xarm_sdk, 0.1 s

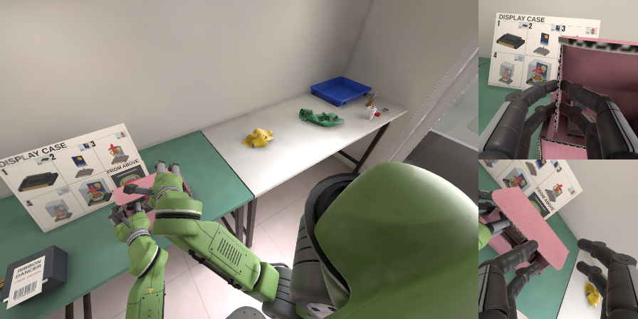R 514 -77 291, 87 -6 -48, 35 -60 72, 54, tips 18 -35 146, 18 35 147, -18 35 146, -18 -35 146. L 611 60 146, 98 7 -18, 8 -100 4, 0, tips 19 8 146, 18 -6 146, -18 -6 146, -18 7 146. Base. Head -37 45. Camera 96 -49 725, 57 -42 -71, -60 -80 0
right.set_servo_cartesian([513.8, -77.2, 291.2, 123.8, -30.0, 67.4])
right.set_gripper_position(361)
right.move_thumb(18.3, -35.0, 146.2)
right.move_index(18.4, 34.6, 146.7)
right.move_middle(-18.4, 34.9, 146.4)
right.move_ring(-18.4, -34.7, 146.4)
left.set_servo_cartesian([610.9, 59.6, 146.2, 166.4, -79.3, 18.1])
left.set_gripper_position(0)
left.move_thumb(19.0, 8.1, 145.8)
left.move_index(18.4, -5.8, 146.0)
left.move_middle(-18.4, -6.2, 146.2)
left.move_ring(-18.4, 7.5, 146.5)
base.move(0.0, 0.0, 0.0)
head.move(-36.8, 44.9)

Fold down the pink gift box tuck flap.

right.set_servo_cartesian([533.9, -65.3, 302.4, 124.7, -22.1, 71.6])
right.move_thumb(18.3, -34.3, 146.1)
right.move_index(18.4, 34.1, 146.5)
right.move_middle(-18.4, 35.2, 146.3)
right.move_ring(-18.4, -34.9, 146.4)
left.set_servo_cartesian([611.1, 59.5, 145.9, 166.0, -79.3, 18.5])
left.set_gripper_position(3)
left.move_thumb(18.9, -3.3, 140.3)
left.move_index(17.4, 7.3, 139.9)
left.move_middle(-19.4, 9.8, 138.2)
left.move_ring(-19.4, -8.5, 138.5)
base.move(0.1, 0.0, 0.0)
head.move(-36.6, 44.9)
